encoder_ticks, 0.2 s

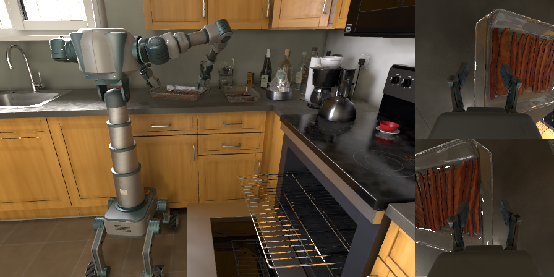R joints -53 119 21 104 -98 21 -120, 532 -401 974, 51 16 -84, -20 -94 -30, 66. L joints 79 19 -90 81 65 -54 60, 620 -32 987, 42 -36 -83, -20 -93 30, 66. Torso joints 442. Base. Camera -1148 -556 1347, 91 7 -41, 7 -100 0
1449,3401,2283,3232,939,2284,682,66,2952,2261,1023,2964,2793,1438,2730,66,442,0,0,2048

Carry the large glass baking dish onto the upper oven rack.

1405,3417,2294,3211,908,2255,715,66,2933,2249,1020,2938,2781,1456,2722,66,442,0,0,2048
